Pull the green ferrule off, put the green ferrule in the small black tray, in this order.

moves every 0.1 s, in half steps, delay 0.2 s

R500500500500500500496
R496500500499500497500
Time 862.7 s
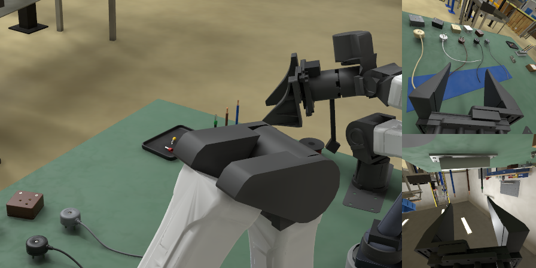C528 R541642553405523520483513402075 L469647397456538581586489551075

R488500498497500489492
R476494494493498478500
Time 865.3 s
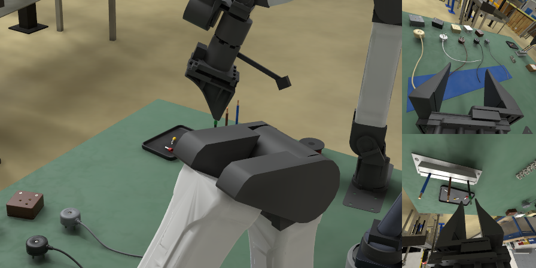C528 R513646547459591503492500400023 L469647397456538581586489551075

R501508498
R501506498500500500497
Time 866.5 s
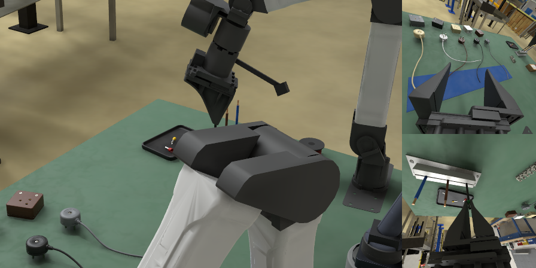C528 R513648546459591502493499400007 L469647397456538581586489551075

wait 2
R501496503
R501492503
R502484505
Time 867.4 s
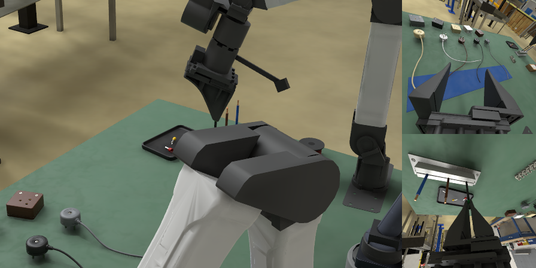C528 R513645546459591502493499400006 L469647397456538581586489551075

R502468501
R502478501
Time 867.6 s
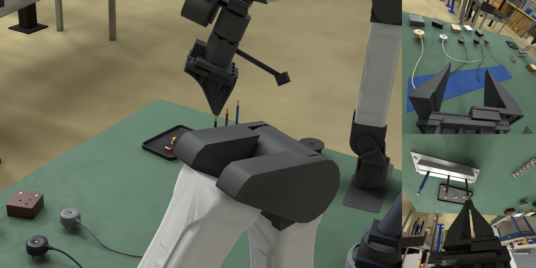C528 R513642546460591502493499400006 L469647397456538581586489551075

hold
hold
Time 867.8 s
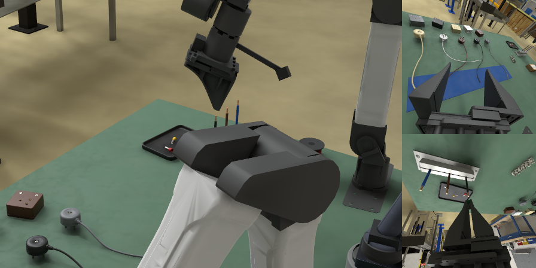C528 R513640546460592503493500400006 L469647397456538581586489551075

hold
R494486511501496503500
R485480524501490503500
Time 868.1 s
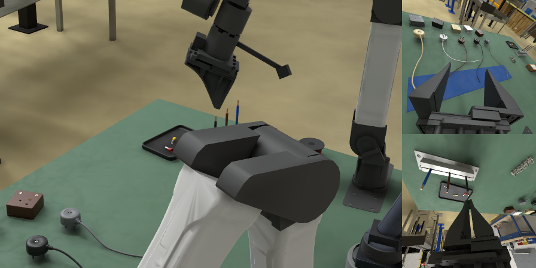C528 R513639546460592503493500400006 L469647397456538581586489551075

R472496546501482503500
R461524567500478500500
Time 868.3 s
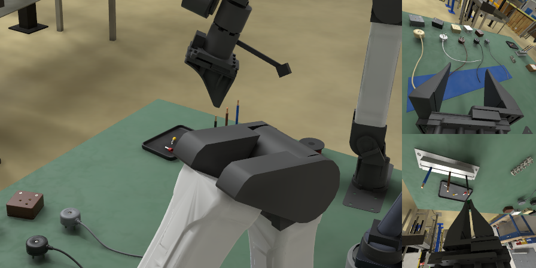C528 R513638547459591502495500400006 L469647397456538581586489551075

R456546572500476500500
R453554570499474502500
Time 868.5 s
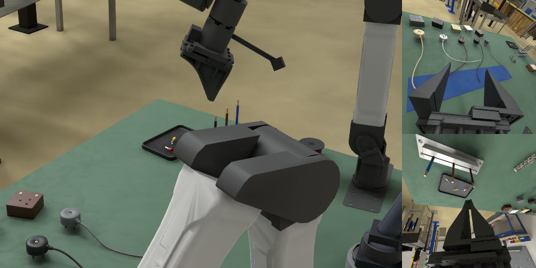C528 R509638552458591500501500400006 L469647397456538581586489551075

R456562563499472502500
R460566560499474502500
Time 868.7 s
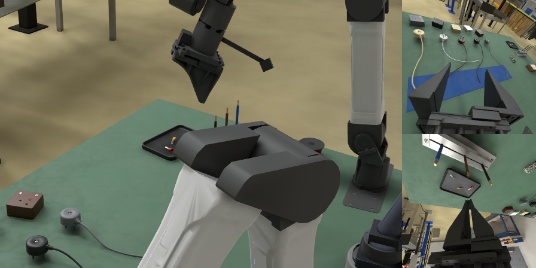C528 R505643559458591496510500401006 L469647397456538581586489551075

R468568549499476502500
R477564540499480502500
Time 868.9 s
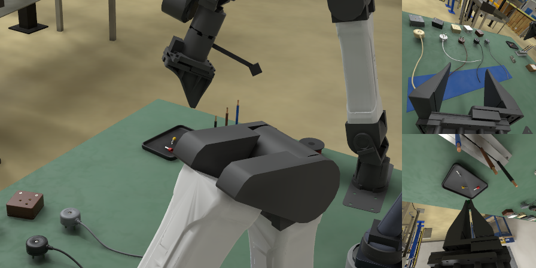C528 R500650566458590492520500402006 L469647397456538581586489551075

R484550526499484502500
R491534513500490500500
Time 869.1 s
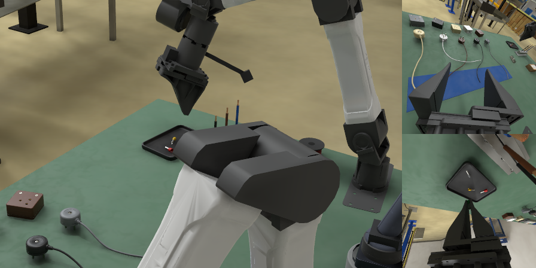C528 R497656570458590488527500404006 L469647397456538581586489551075

R495516506
hold
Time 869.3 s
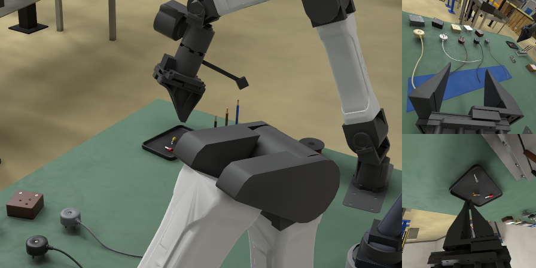C528 R496661572459590486532500405006 L469647397456538581586489551075

hold
hold
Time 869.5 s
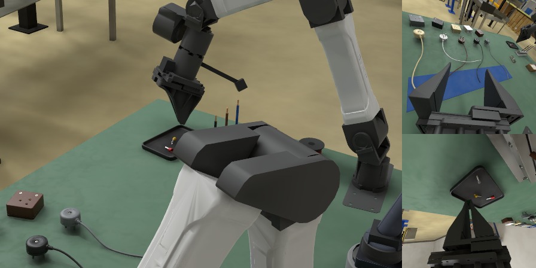C528 R496662573459590486533500406006 L469647397456538581586489551075

R497512501
R497522501
R501528503
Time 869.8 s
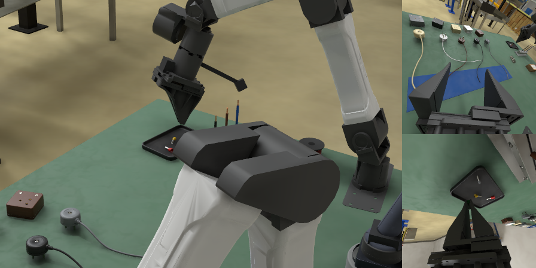C528 R496662573459590486533500406006 L469647397456538581586489551075

R504526500
R504520497
